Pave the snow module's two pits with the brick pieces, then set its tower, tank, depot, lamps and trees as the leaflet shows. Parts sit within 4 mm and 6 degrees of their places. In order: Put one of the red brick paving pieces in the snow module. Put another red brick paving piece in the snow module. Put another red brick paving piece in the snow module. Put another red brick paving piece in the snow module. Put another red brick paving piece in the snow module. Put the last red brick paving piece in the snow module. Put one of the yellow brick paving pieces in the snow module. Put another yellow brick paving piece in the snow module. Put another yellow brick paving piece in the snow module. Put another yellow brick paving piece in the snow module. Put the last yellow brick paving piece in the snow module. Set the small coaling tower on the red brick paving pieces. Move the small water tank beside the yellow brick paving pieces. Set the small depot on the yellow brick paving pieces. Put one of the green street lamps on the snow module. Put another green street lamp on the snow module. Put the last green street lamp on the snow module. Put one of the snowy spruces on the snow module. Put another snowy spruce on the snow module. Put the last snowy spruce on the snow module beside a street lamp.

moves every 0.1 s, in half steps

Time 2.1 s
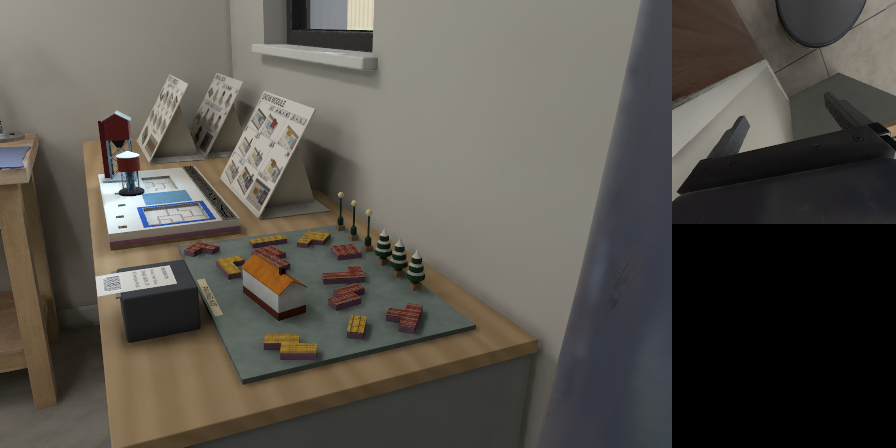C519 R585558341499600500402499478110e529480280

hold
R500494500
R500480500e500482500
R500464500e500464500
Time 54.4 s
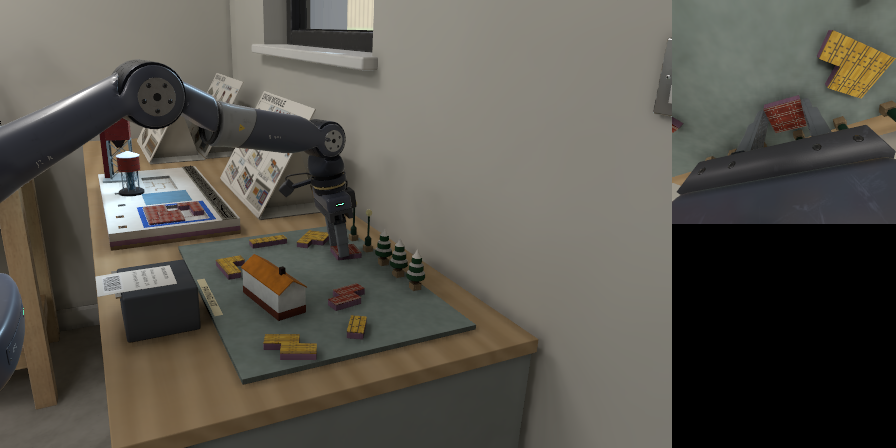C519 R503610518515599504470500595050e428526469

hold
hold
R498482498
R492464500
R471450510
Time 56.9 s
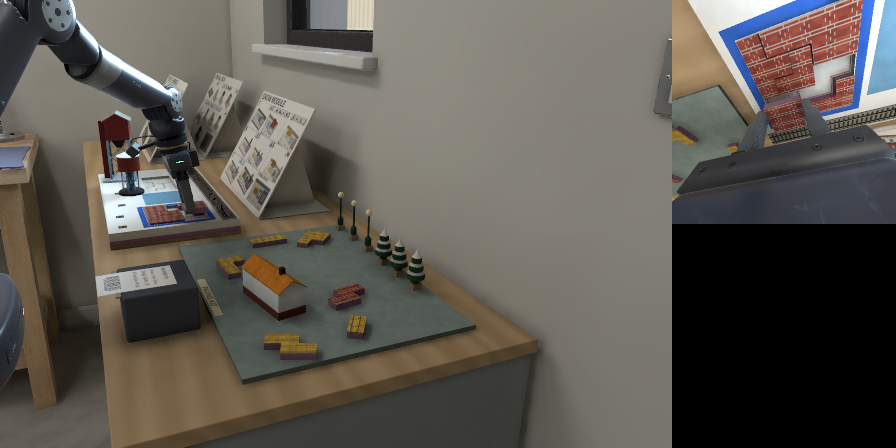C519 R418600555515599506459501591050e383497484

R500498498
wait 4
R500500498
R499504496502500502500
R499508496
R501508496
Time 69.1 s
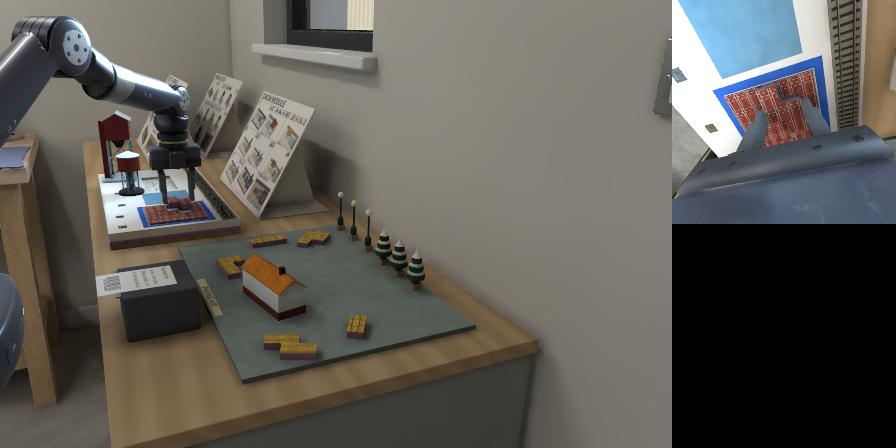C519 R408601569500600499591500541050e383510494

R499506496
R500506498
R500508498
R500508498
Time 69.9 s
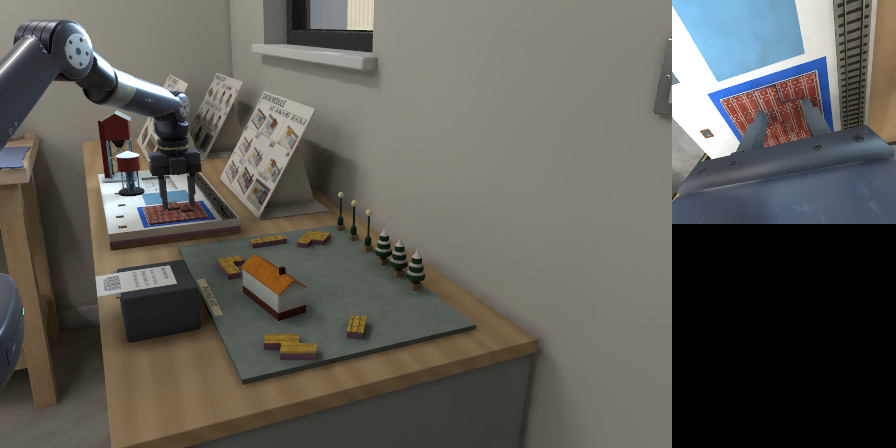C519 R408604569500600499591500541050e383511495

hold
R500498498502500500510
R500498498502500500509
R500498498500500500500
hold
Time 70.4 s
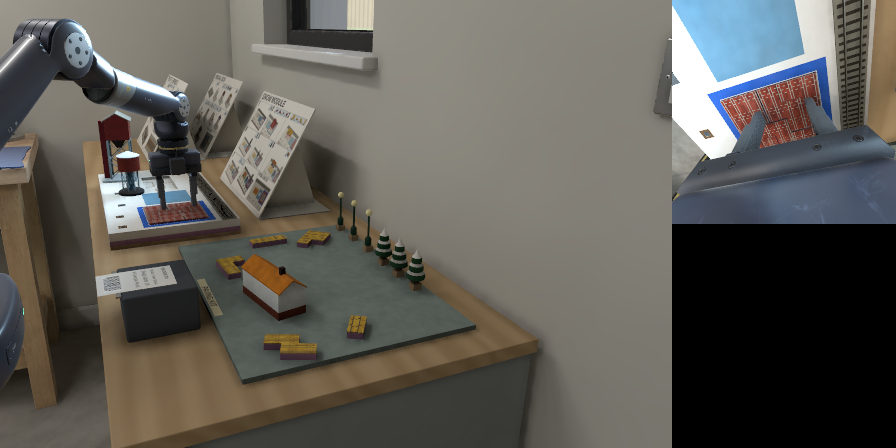C519 R408604569500600500591500541059e383511495

hold
hold
R504484491
R513470481500500500479
R535470457500502500500
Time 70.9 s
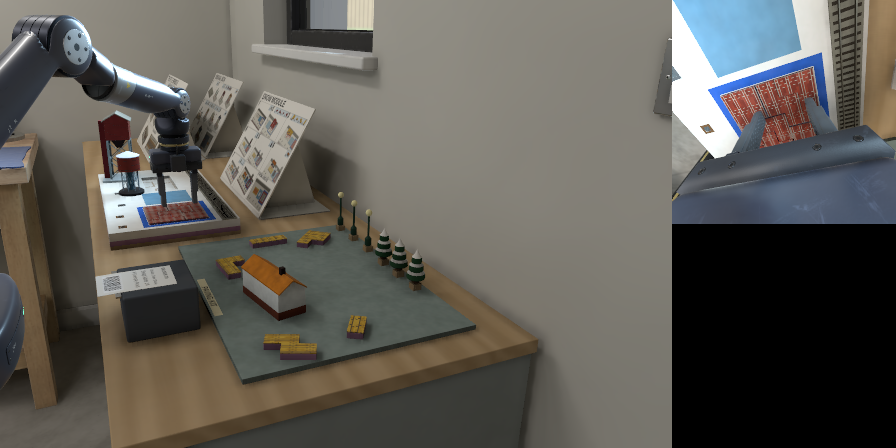C519 R409601567500600500591500541059e384509493

R558482432500504500500
R575490414502506502500
R580494407502508502500
R582496405502508502500
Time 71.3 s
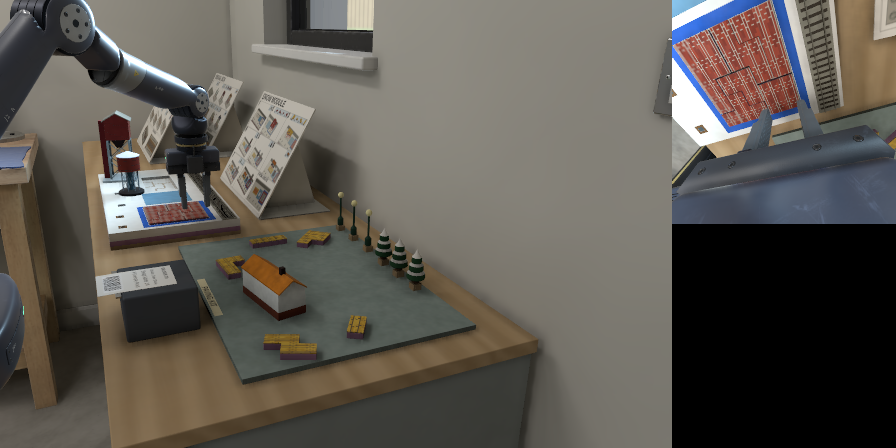C519 R424599550499600501593500537038e391500483

R586498404502510500500
R586498406502510500500
R586498408502512502500
R586498408502512502500
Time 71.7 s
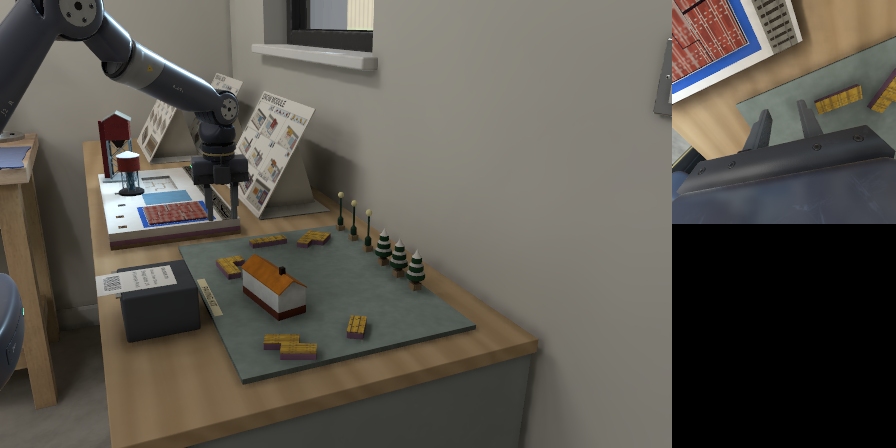C519 R444599530499600503596500529038e400494471

R584500409502512500500
R584500409504514499500
R584498409504514499500
R586496406504516499500
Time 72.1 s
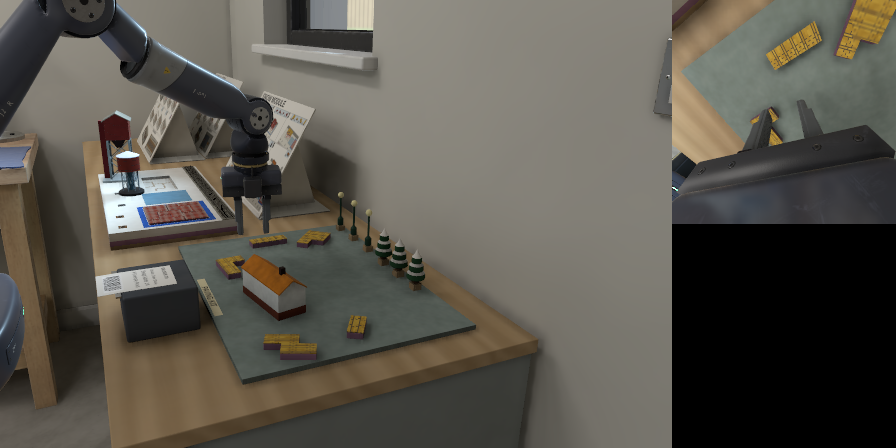C519 R460599513499600506598500521038e408493461

R584496407504516501500
R582498405504516501500
R581498403504516499500
R577496400504518499500
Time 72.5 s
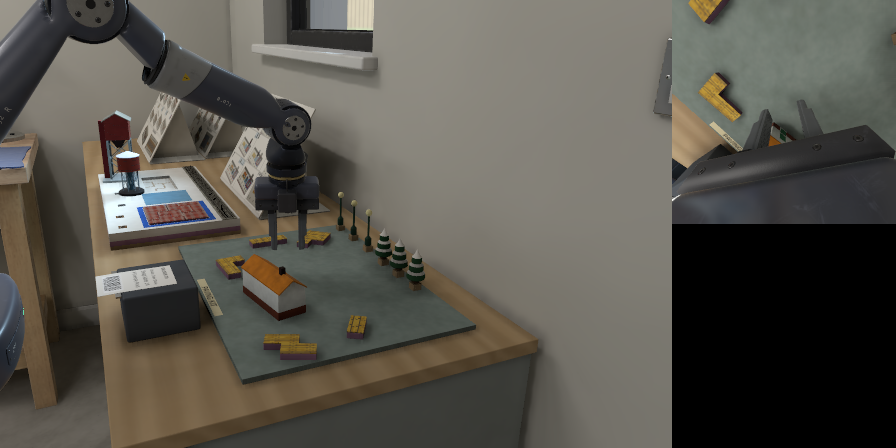C519 R481599489499599510600500507038e418495450

R573496401504518499500
R570498395504516499500
R567500394504516499500
R563502392504516499500
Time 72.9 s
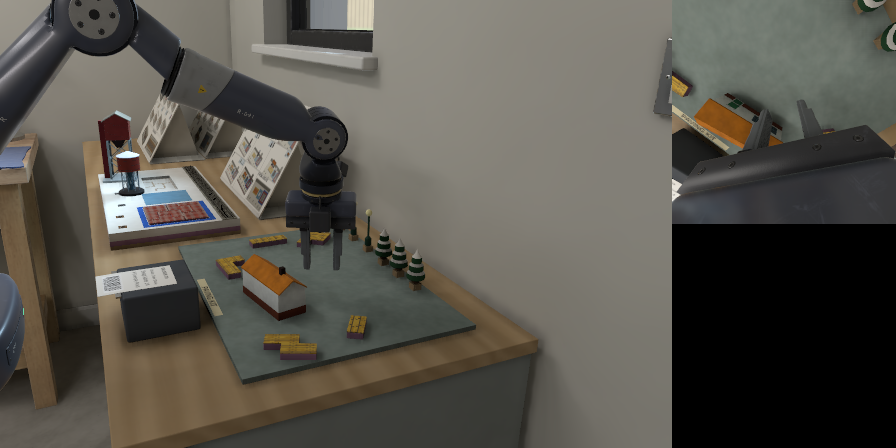C519 R495599470500599513600500496038e425499439

R555508394504514499500
R545512406502510498500
R536514420502508498500
R522516447
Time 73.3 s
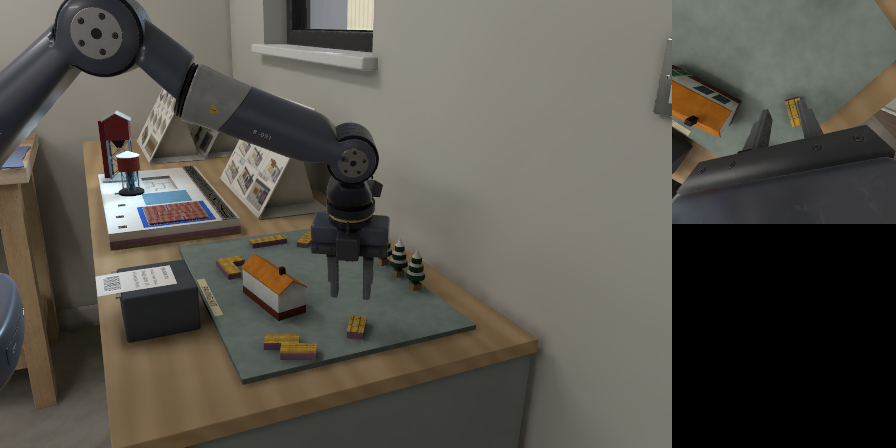C519 R508601446502599516599500485038e432504428

R510518468
R503512485
hold
hold
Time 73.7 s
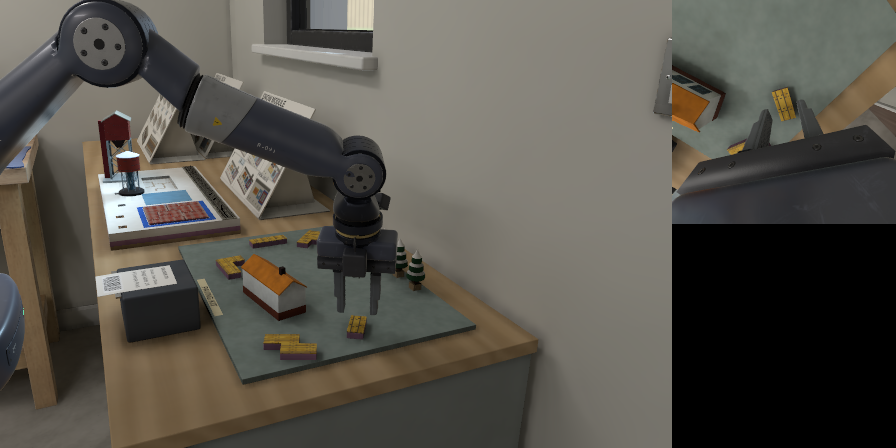C519 R510604442503599516599500485038e433506426

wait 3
R498498500
hold
R496498501
hold
R498498500
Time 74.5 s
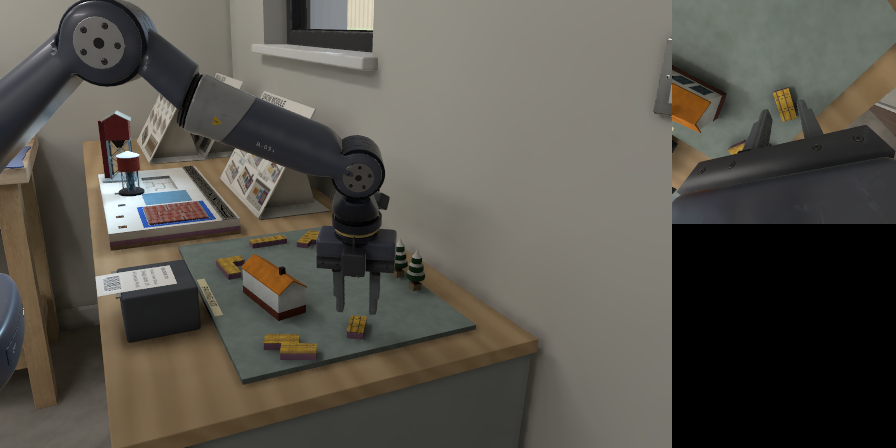C519 R510604442503599516599500485038e433506426

hold
hold
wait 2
R498510498500500500494
R500522498
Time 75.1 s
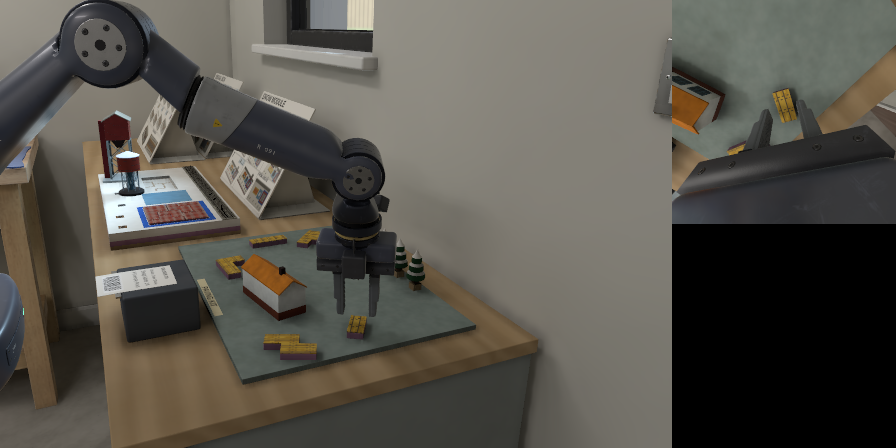C519 R510606442502599516599500485033e433506426

R500526498
R498520498
R498514500
R498508500
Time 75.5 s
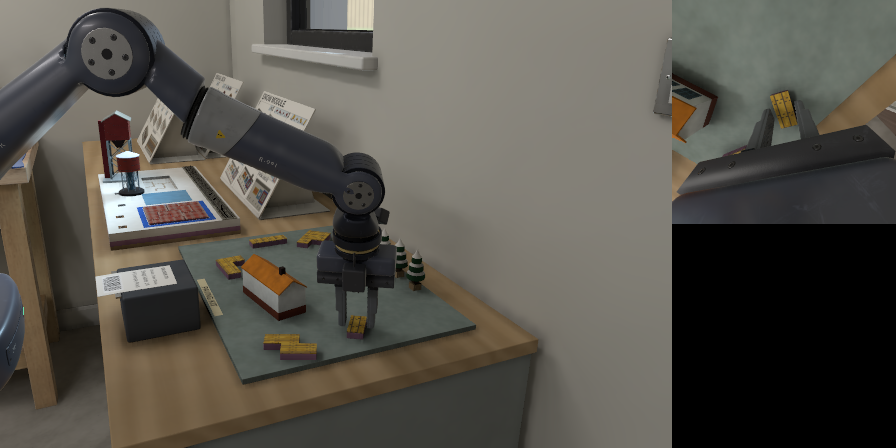C519 R510610442502599516599500485032e435509426

hold
hold
hold
R500498498500500500485
hold
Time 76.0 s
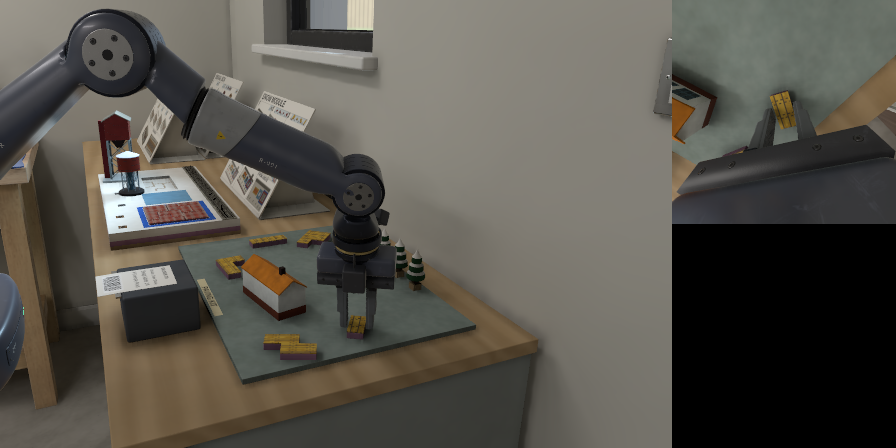C519 R510610442502599516599500485025e435509426

hold
hold
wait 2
R498484500
R498470500
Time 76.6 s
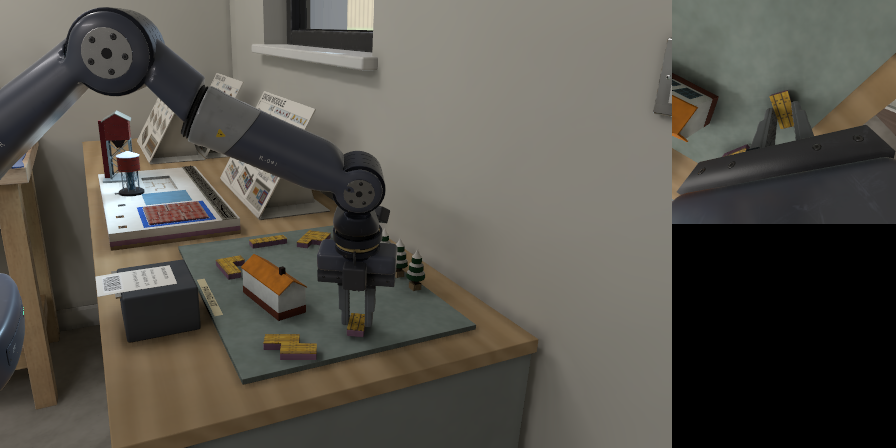C519 R510608442503599516599500485024e435508426

R498454500
R496448499
R498452498
R498466498
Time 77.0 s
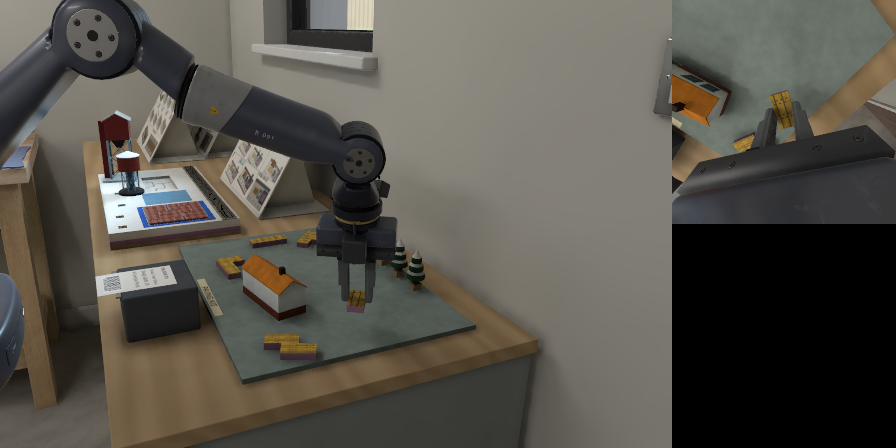C519 R510598442503599516599500485024e432504426

R498482500
hold
hold
hold
B500503500
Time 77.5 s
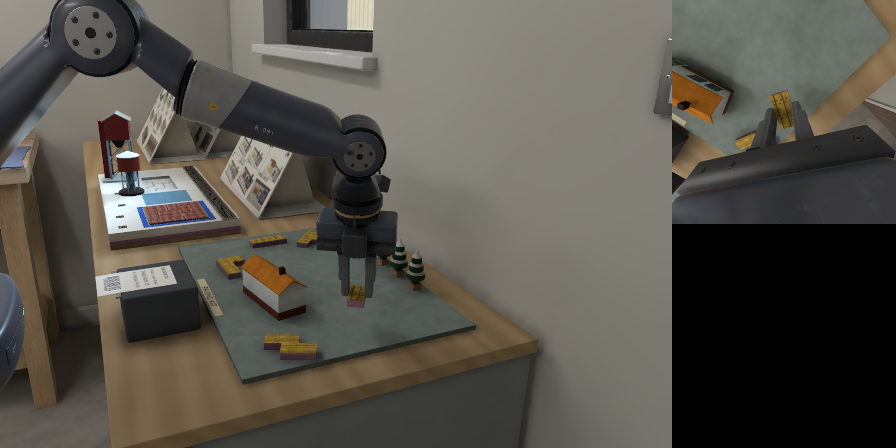C519 R510597442502599516599500485024e431503426

B500512500
R498498500 B500524500
B500536501
B500546502
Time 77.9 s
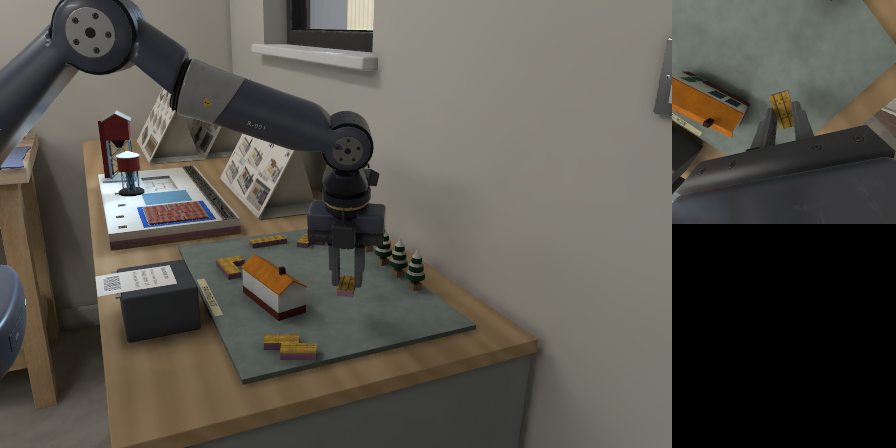C519 R505597454502599516599500485024e427503435

B500554502
B501559501
B501562501
B500563502
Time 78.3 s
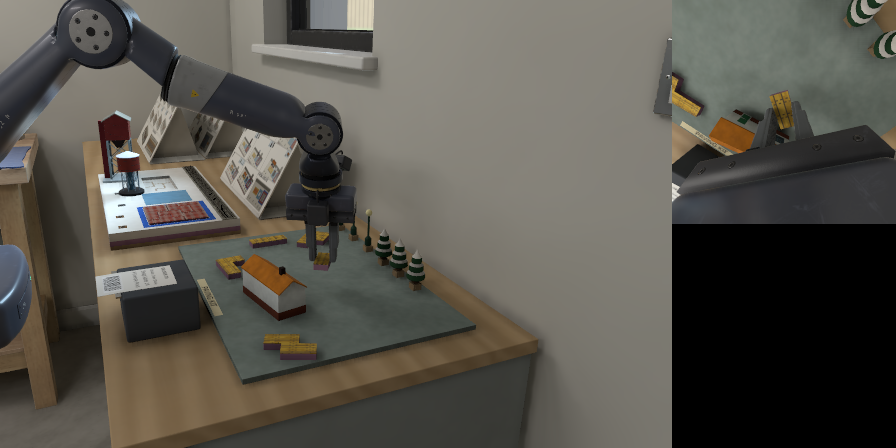C519 R496597476502599516599500486024e418503459

B500560502
B500555502
B500547501
B500537501
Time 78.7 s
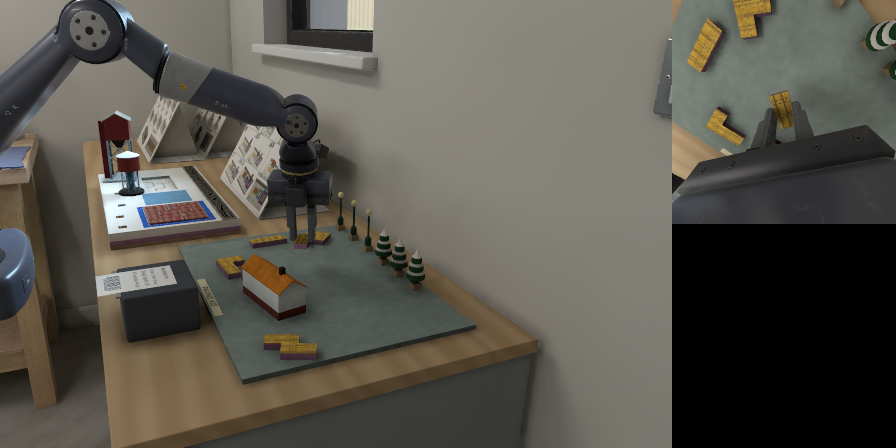C519 R485597501502599515599500486024e408503482

B500525501
B500513501
hold
hold
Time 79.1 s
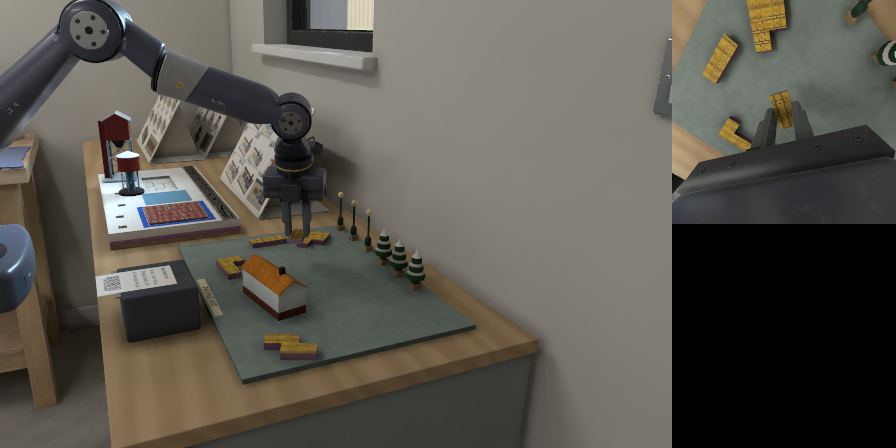C519 R483597505502599516599500486024e405503488

hold
hold
R491484506
R483472516
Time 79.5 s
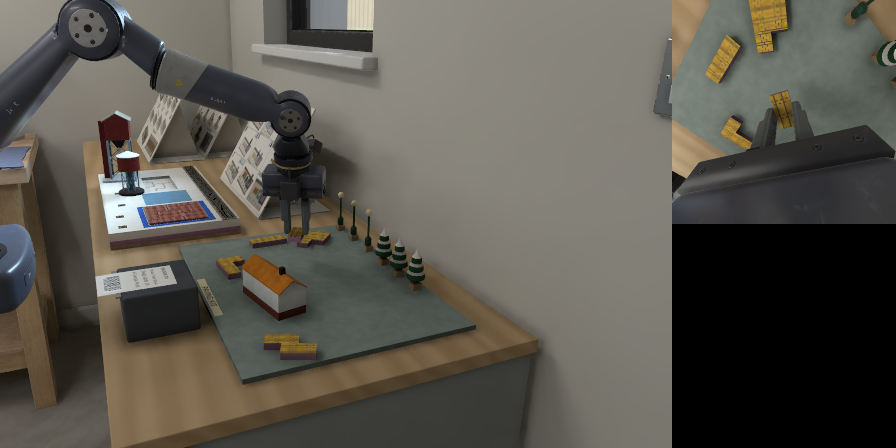C519 R482595506502599516599500486024e404502489

R462464538500496500500
R446466557500492500500
R431470574500490500500
R422476584500490500500
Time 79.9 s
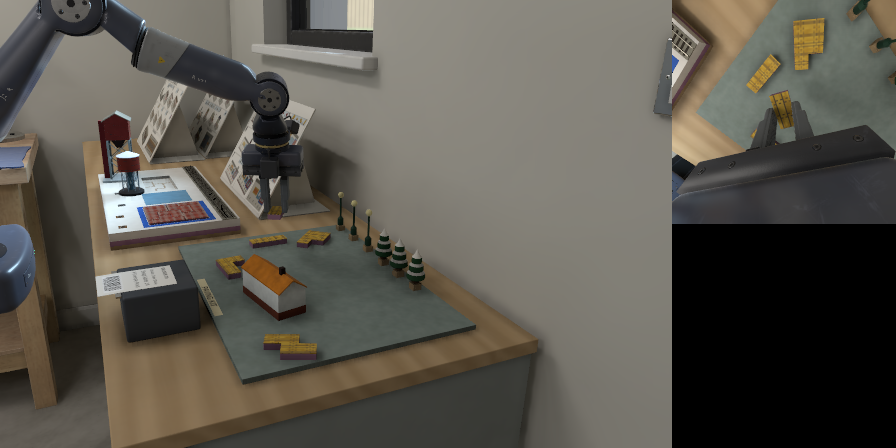C519 R470589520502599516600500492024e396493494

R419482589500490500500
R419486587500488502500
R417488587500488502500
R419490587502488500500
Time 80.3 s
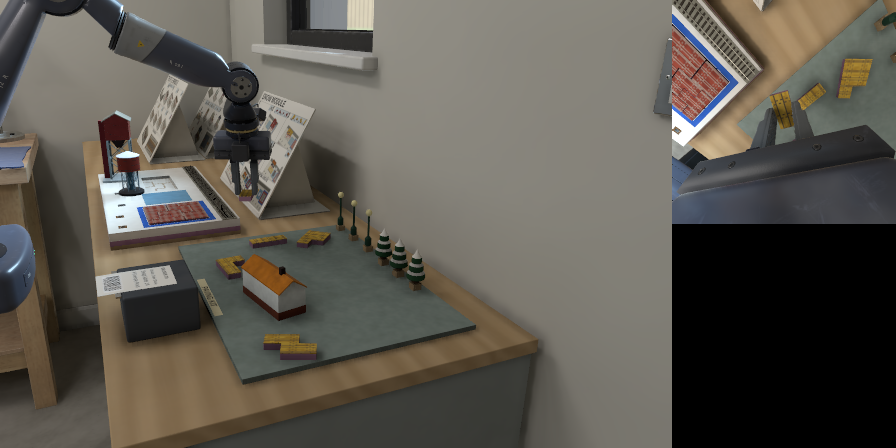C519 R454586538500599515600500500024e385486502

R419492587502488500500
R419494587500488502500
R419494587500488502500
R417496589502488502500
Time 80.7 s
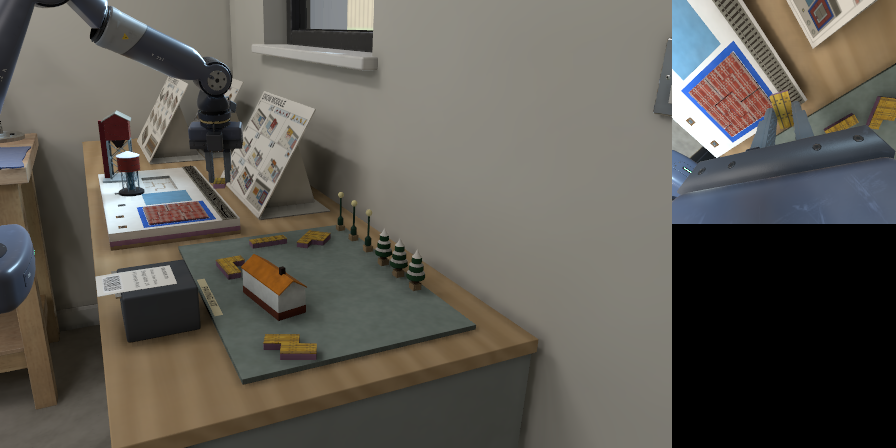C519 R436585558499599515600500509024e376482509

R419498587502488500500
R421500586500488500500
R417502589500488500500
R419502587502488502500
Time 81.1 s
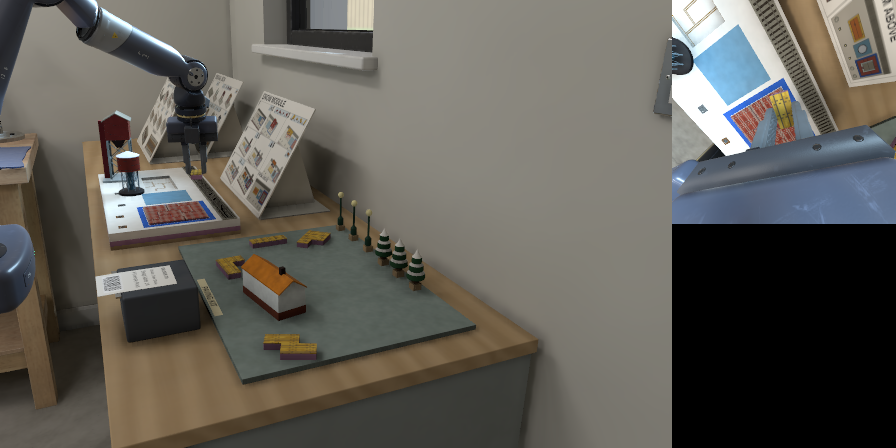C519 R416585580497599515598500519024e368482517

R419504587502488502500
R419506589500488500500
R421506586500488500500
R421508586502488502500
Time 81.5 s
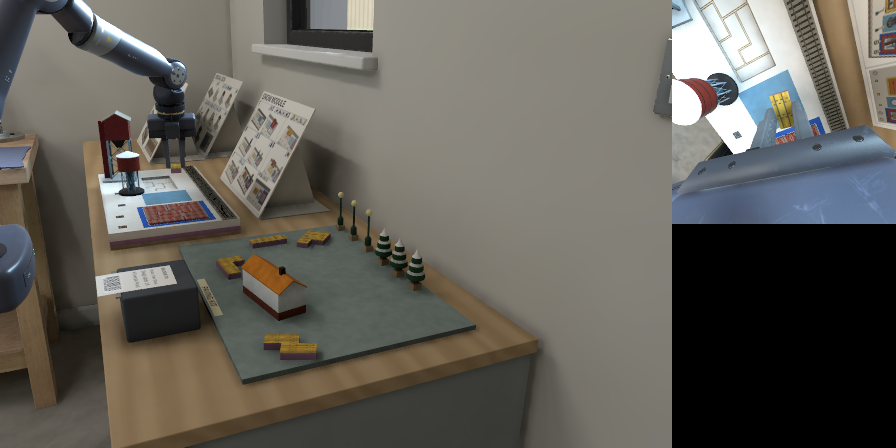C519 R400587597496599514596500527024e362485527

R420510584502488502500
R419514587502488500500
R420518584502488500500
R425522579500490500500
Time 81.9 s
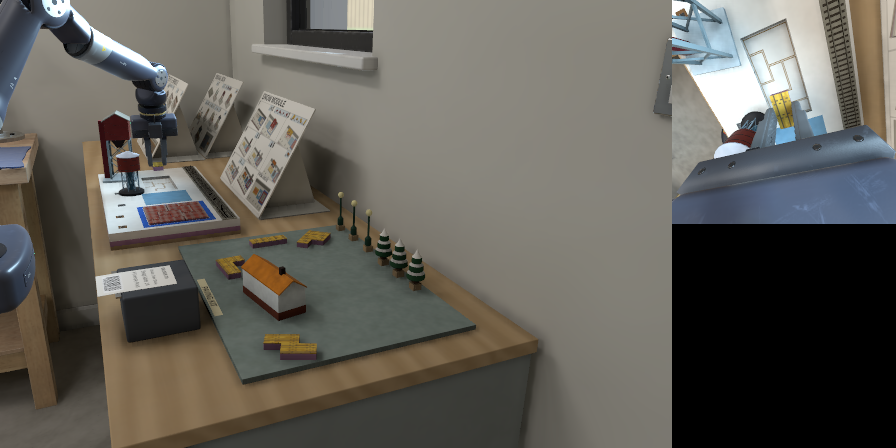C519 R380591619494599514593500537024e356491539

R437526567500492502500
R449528554502494502500
R468528535
R483526517
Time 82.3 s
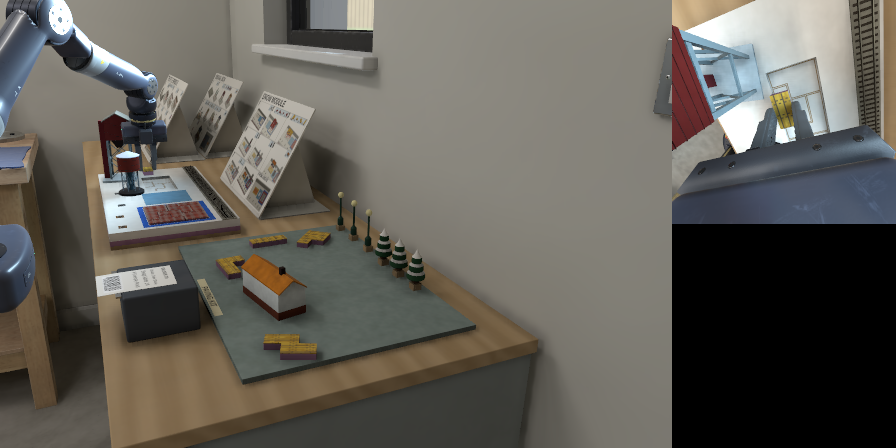C519 R371597629493599514592500540024e353499548

R493514505
hold
hold
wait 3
R501498496
